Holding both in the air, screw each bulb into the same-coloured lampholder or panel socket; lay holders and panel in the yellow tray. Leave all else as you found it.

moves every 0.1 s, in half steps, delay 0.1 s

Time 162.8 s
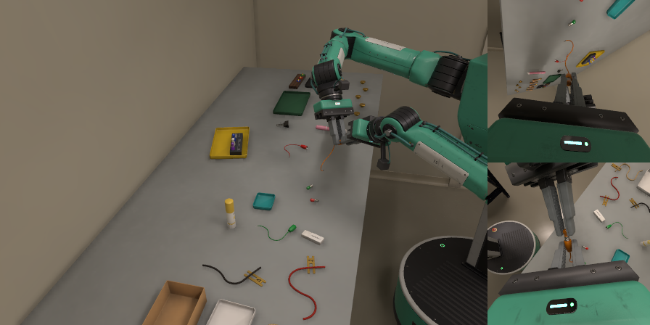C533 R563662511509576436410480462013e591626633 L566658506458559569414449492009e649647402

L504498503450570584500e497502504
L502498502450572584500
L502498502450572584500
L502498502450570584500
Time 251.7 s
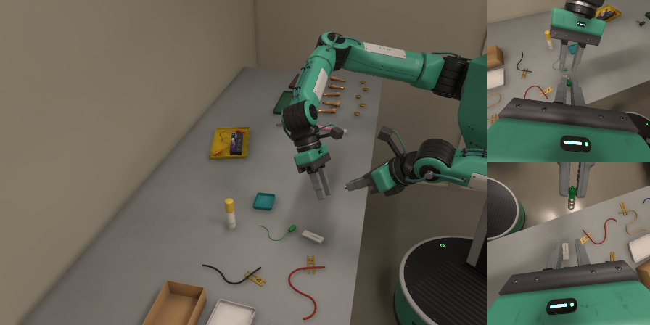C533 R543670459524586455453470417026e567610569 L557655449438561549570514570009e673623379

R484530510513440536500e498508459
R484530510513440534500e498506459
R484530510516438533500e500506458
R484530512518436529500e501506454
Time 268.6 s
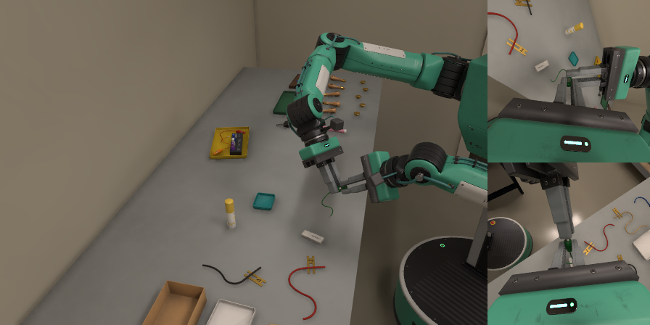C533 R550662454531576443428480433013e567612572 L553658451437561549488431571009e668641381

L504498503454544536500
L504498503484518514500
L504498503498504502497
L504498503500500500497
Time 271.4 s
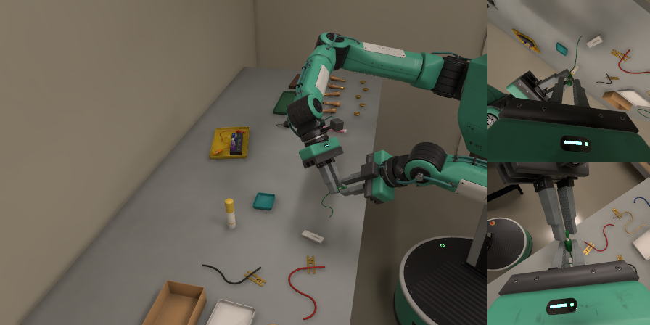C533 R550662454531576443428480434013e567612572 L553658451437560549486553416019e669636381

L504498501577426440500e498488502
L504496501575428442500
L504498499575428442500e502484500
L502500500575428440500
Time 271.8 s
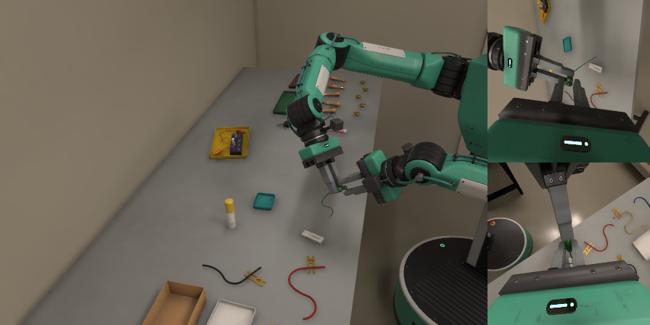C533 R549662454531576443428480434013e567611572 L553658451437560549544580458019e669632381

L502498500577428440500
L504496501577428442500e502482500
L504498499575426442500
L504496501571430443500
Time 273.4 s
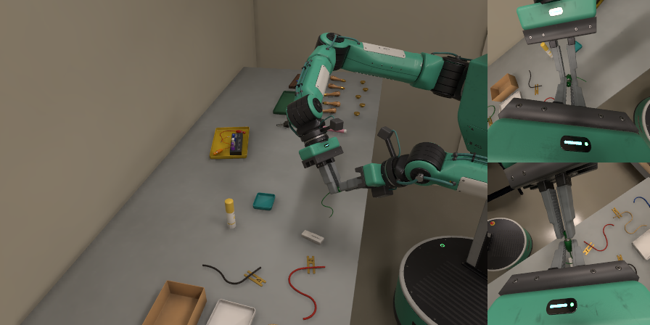C533 R549662454531576443428480434013e567612572 L553658451437560549578544546009e670629381

L502496500423572560500e493520503
L500496500425572560500
L502498500422574562500e493518503
L500498498425572560500
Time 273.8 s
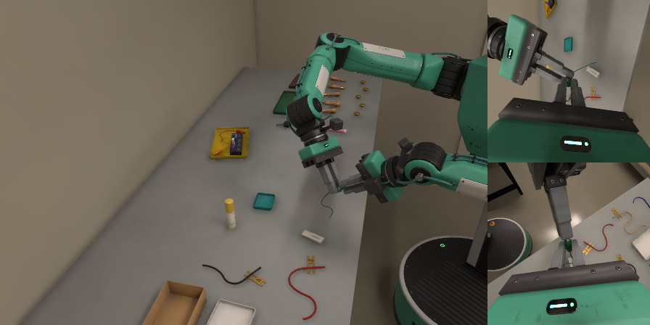C533 R549661454531576443428479434013e567612572 L553658451437560549547580462009e669633381

L500496500422572562500
L500496500422572562500e493516505
L500494500422574562500
L500494500425572560500e493512503
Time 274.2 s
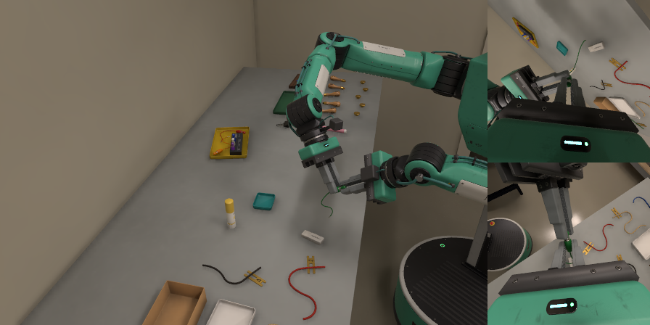C533 R549662454531576443428479434013e567611572 L553659451437561549482550415009e669636381

L500494502425572560500
L502494502424574562500e495508503
L502494502424574562500
L502494502424574562500
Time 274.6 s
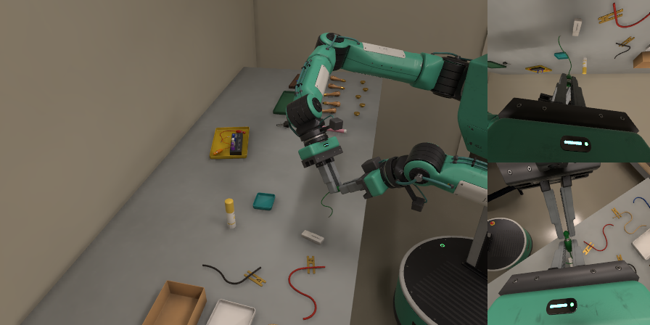C533 R549661454531576443428480434013e567612572 L553659451438561549434493425009e668638381

L502494502424572562500e495508503
L501494504424572562500
L501494504424574562500
L503496505424574562500
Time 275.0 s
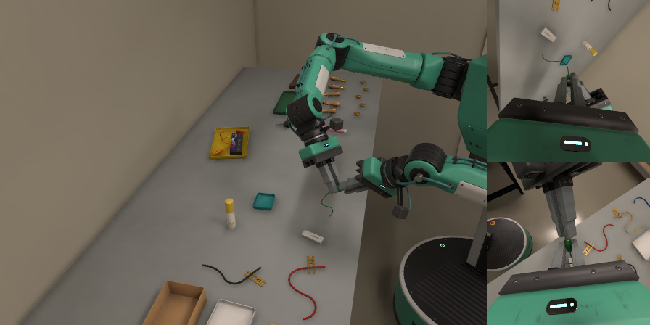C533 R549661454531576443428480434013e567612572 L553659451437561549426434487009e668640381

L504496503425574560500e495506503
L504496503425574560500
L503496505424574562500
L504496503424574562500e495506503
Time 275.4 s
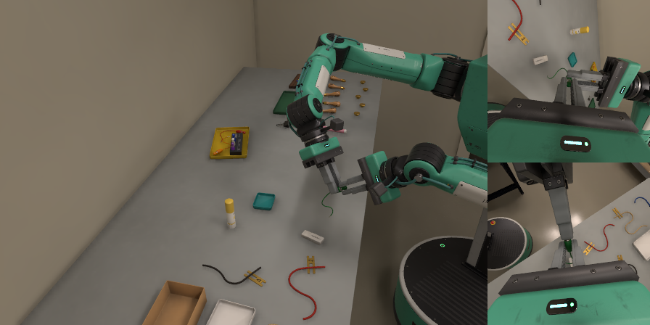C533 R550662454531576443428480433013e567612572 L553659451437561549472424559009e668641382

L504496503429568557500
L504496503454544536500
hold
L502498502498504502500
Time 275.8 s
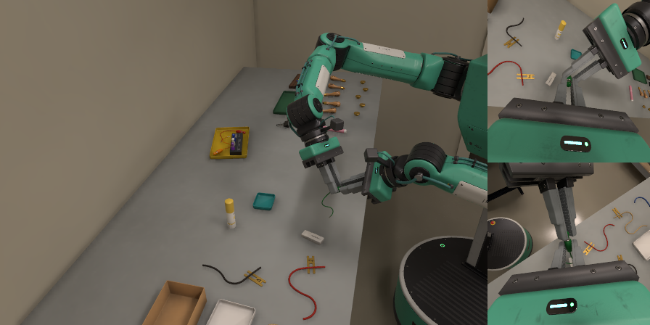C533 R550662454531576443428480434013e567612572 L553658451437561549536468587009e668642382

hold
L504498501
L504498501502500500510
L504498501504498499500
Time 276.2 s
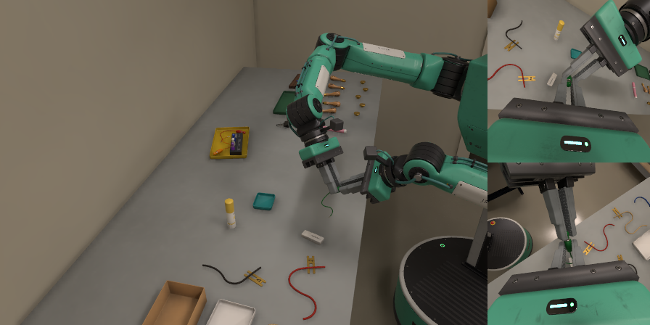C533 R550662454531576443428480434013e567612572 L553658451437561549538469587009e668642382

L504498501509492493500
L502496500534468475500
L502496500559442454500e498496502
L502498500573430444500
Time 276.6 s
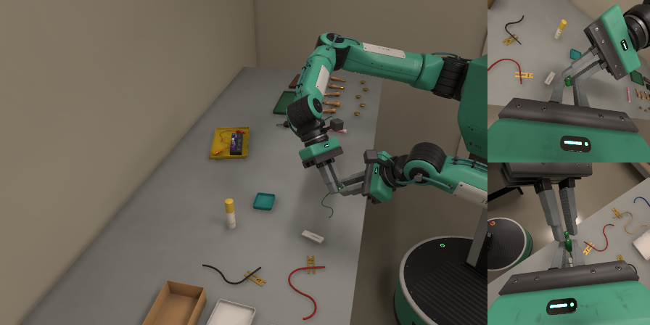C533 R549662454531576443428480434013e567612572 L553658451437560549526457586019e668642382

L504498499577428440500e500498500
L504500499577426440500
L502498498575426440500
L502498500577426440500e500494500
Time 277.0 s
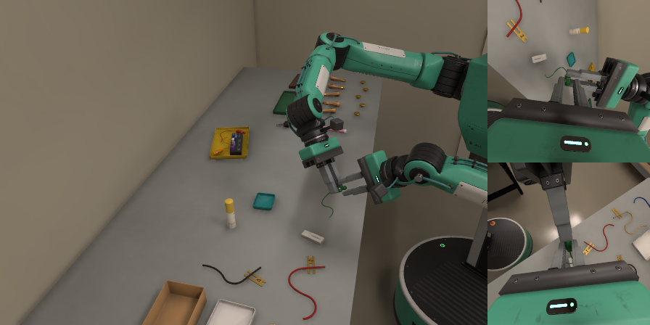C533 R549662454531576443428480434013e567611572 L553658451437560549469422555019e668641381

L502498500577426440500
L504498501577428440500
L504498501577428440500e498496502
L502498500577426440500
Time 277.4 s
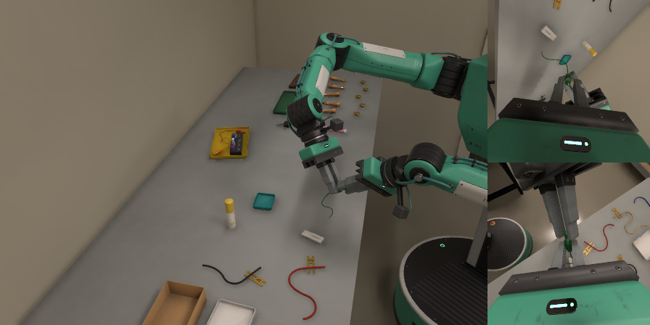C533 R550662454531576443428480434013e567612572 L553658451437560549424441474019e668640381

L502496500575428440500
L504498503577428440500e496492501
L504498501577426440500
L504498499577426440500
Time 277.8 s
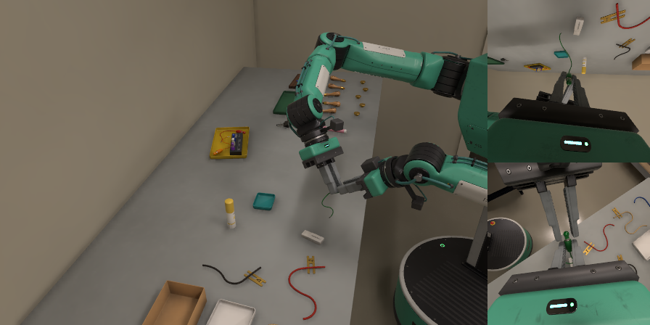C533 R550662454531576443428480434013e567612572 L553658451437560549436496423019e668638381

Re499504494 L504496501577428440500e498492502
L502498500577428440500
L502498500575428440500
L502498500577426440500e495488503
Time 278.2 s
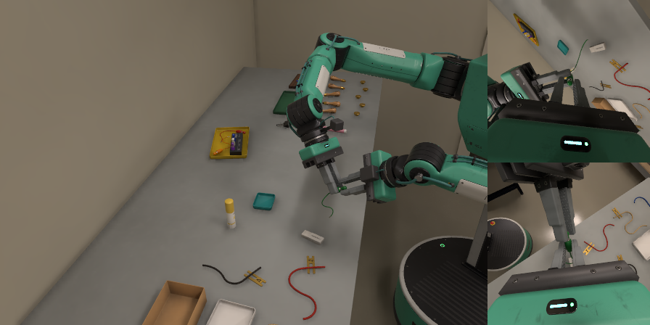C533 R550662454531576443428480434013e567612572 L553658451437560549502565424019e669635381

L504496501577426440500
L504498501577426440500e502484500
L504500501577428440500
L502498500577428442500
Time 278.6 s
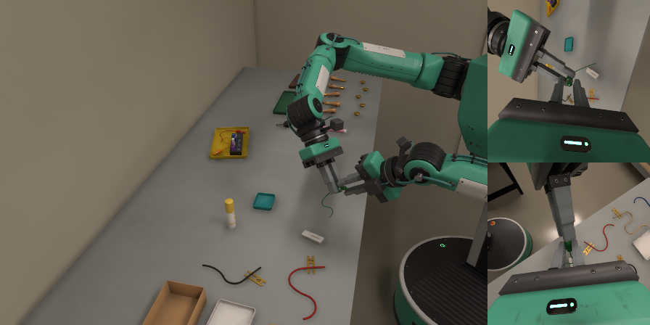C533 R550662454531576443428480434013e567612572 L553658451437560549557579476019e669632381

L502496498575428442500e502484500
L504498501575428440500
L504496501571432443500
L502500500546456464500
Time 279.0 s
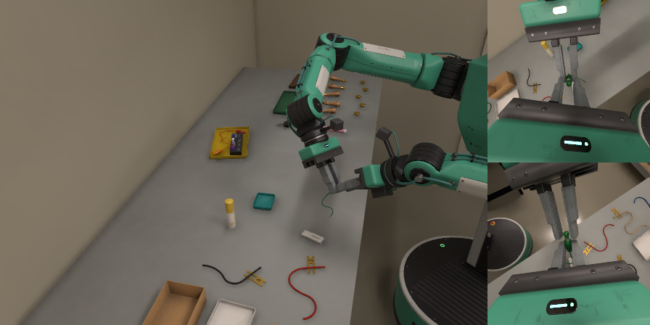C533 R549662454531576443428480434013e567612572 L553658451437560549577541549019e669628381

L502498498518482488500
L502498500
hold
hold
